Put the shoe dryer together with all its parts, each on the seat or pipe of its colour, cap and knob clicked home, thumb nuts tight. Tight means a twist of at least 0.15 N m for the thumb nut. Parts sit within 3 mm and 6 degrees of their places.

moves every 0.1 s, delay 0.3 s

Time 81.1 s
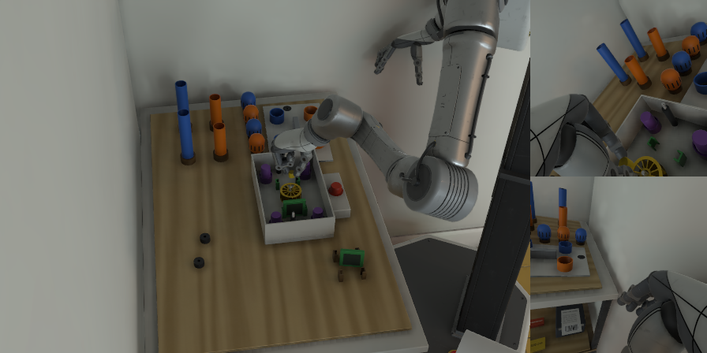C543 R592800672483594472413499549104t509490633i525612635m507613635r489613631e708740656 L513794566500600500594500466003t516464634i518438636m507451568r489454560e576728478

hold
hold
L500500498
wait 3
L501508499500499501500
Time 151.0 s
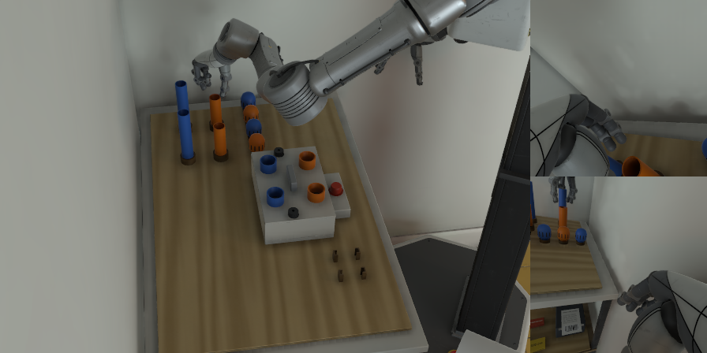C543 R592800672483594472413499549104t509490633i525612635m507613635r489613631e708740656 L464789642500600500577500436047t513481634i526418636m507418635r489456571e515722542

L501518498t501494500i500505500m500505500
L501515498t501495500i500506500m500505500
L501512498t501496500i500505500m500505500
L501509499t501496500i500506500m500505500
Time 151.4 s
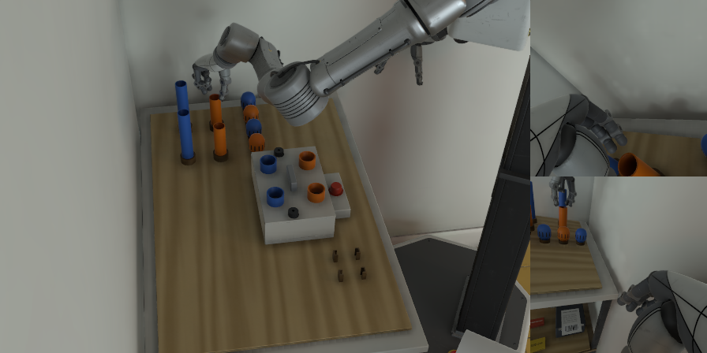C543 R592800672483594472413499549104t509490633i525612635m507613635r489613631e708740656 L464793642500600500577500436039t514476634i526422636m507421635r489456571e515723543

L501506499t501495500i500506500m500505500
Lt501495500i500506500m500505500
Lt500500499i500501500m500505500
Lt501491498i499505499m500503499r500500499
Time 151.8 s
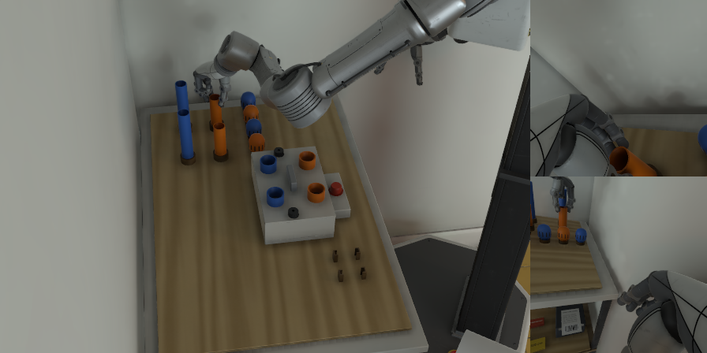C543 R592800672483594472413499549104t509490633i525612635m507613635r489613631e708740656 L464798642500600500577500436027t515471634i526428636m507427635r489456571e517726545

Lt502477493i498511496m500509496r500500497
Lt504465487i497517494m499514493
L501497498t504465486i497518494m499515493r500500497
L501491498t504465486i497519493m499516493r500500497
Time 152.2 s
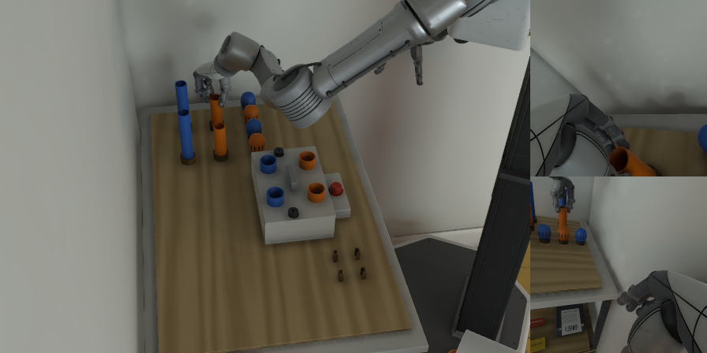C543 R592800672483594472413499549104t509490633i525612635m507613635r489613631e708740656 L464798642500600500577500436024t515471634i526430636m507430636r489456571e517726545

L500484498t504466486r500500497
L501478499499500500500t503466486r500500497
L505472495499503500500t503466486r500499497
L510468489500509500500t503466486r500499497
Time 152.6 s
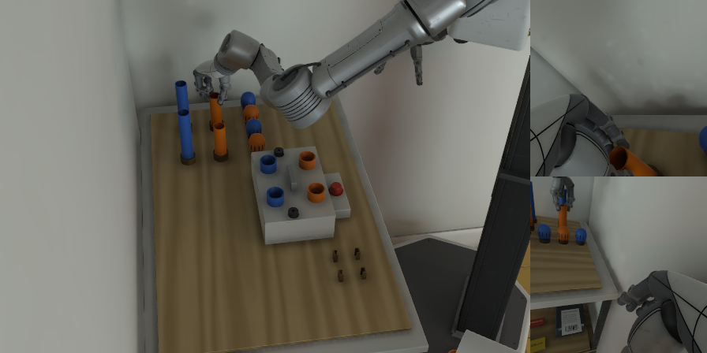C543 R592800672483594472413499549104t509490633i525612635m507613635r489613631e708740656 L464796642500600500577500436022t515468634i526430636m506431635r489456567e517725544

L518468481500513500500t503466486r500499497e489475473
L527472472500516500500t503466486r500499497e492473464
L533478466500517499500t503466486e497475459
L536483464500517499500t503466486r500499499e501476459
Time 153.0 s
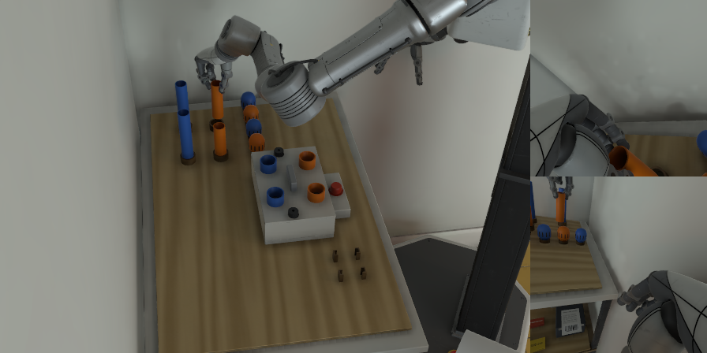C543 R592800673483594472413499549104t509490633i525612635m507613635r489613631e708740656 L467783639499600500571500430021t515468634i526430636m505431635r489455563e514720538

L537486463500517499500t503466486
L537488462500517498500t503466486
L537490462500517498500t502466486
L537491462500517499500t502466486
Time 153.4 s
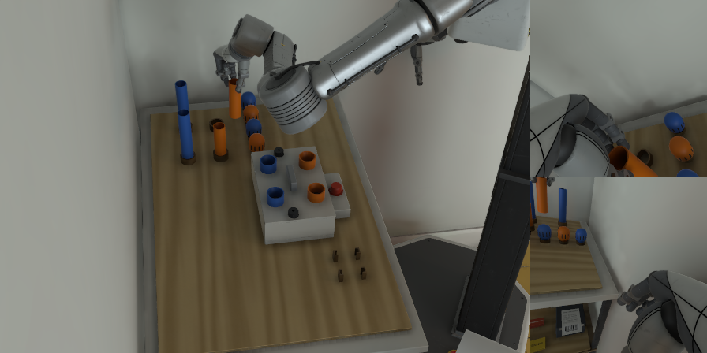C543 R592800672483594472413499549104t509490633i525612635m507613635r489613631e708740656 L480774625498600500552501414021t515468634i526430636m505431635r489454560e513709520

L537491462500517499500t502466486
L538491462500517498500t502466486
L538492462500517498500t502466486
L537492462500517499500t502466486
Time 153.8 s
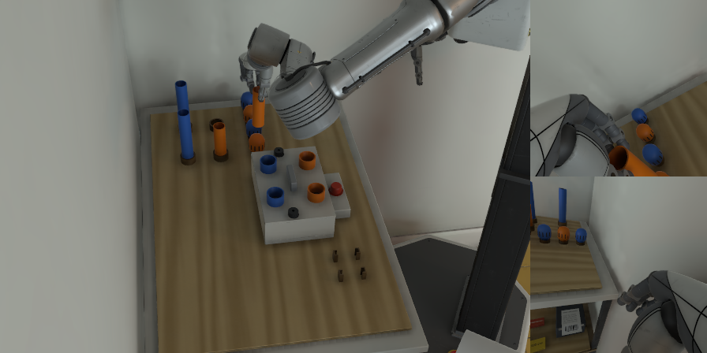C543 R592800672483594472413499549104t509490633i525612635m507613635r489613631e708740656 L496769610498600500529501404021t515468634i526430636m505431635r489454560e517698502

L537494463500517499500t502466486
L535497465500516499500t502466486
L529502470500512499500t502466486
L522508477t502466486
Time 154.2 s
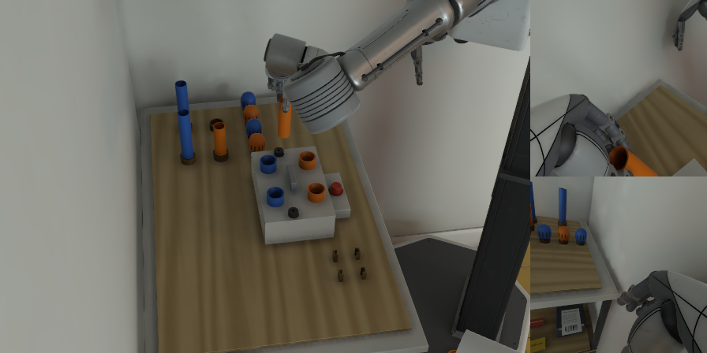C543 R592800672483594472413499549104t509490633i525612635m507613635r489613631e708740656 L512766594499600500504501400021t515468634i526430636m505431635r489454560e523684488

L514508486500502499500t501467486
Lt501467486
Lt501467486
L500501499t501467487
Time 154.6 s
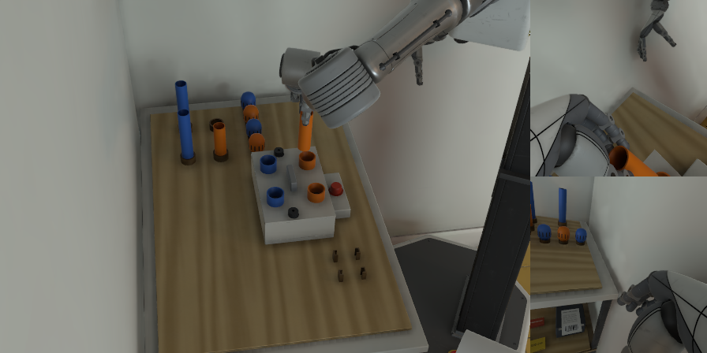C543 R592800672483594472413499549104t509490633i525612635m507613635r489613631e708740656 L523767583499600501490500400021t515468634i526430636m505431635r489454560e529675481

Lt501467487
L501506498500500499500t501467487
L501515498500499498500t501467486e492508508
L500517499500499498500t501467486e492510508
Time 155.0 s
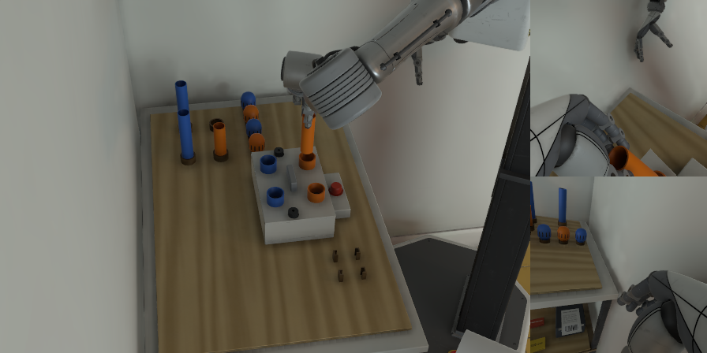C543 R592800672483594472413499549104t509490633i525612635m507613635r489613631e708740656 L523768582500600500490500401021t515468634i526430636m505431635r489454560e530675480

L500512498500500499500t500467487
L501509498t500467487
L501510499t500467487i497520493
L501513498t500467486m501515493
